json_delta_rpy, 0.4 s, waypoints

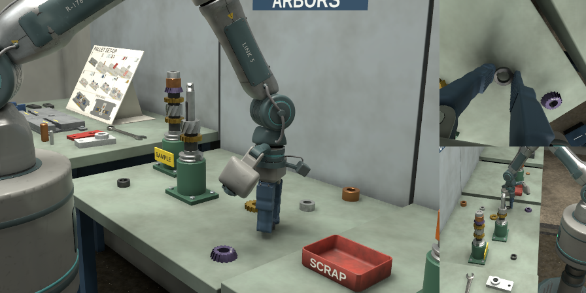R 543 -161 25, -7 -5 -100, -77 -63 9, 34. Base. Camera -21 -1020 473, 45 85 -26, 88 -47 0

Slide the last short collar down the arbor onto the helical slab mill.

{"arm": {"position": {"x": -5.0, "y": 19.2, "z": 47.5}, "rotation": {"roll": -0.3, "pitch": -0.1, "yaw": -24.1}, "grip": 0.00}, "base": {"forward": 0.1, "left": -0.1, "turn_left": 0.0}}
